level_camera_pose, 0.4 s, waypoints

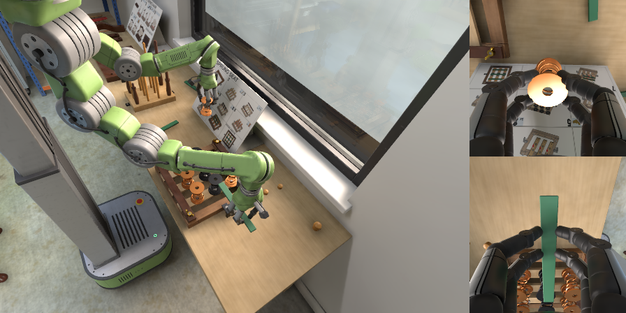R 100 753 412, 0 100 0, -83 0 -56, 15, tips 19 -13 146, 18 18 146, -18 17 146, -18 -14 146. L -61 726 968, 0 100 0, -55 0 83, 22, tips 19 19 145, 18 -19 145, -18 -20 145, -18 20 145. Base. Camera 911, 7 75 66, 100 -9 0
R525688353500600500417500444015t500500500i500500500m500500500r500500500 L485682492500600500445500583022t500500500i500500500m500500500r500500500 B500500500

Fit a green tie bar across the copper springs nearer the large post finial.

R525688353500600500417500444000t500526486i500462478m500463479r500535478 L485682492500600500445500583008t499476489i503535482m503537479r503465482 B503473500
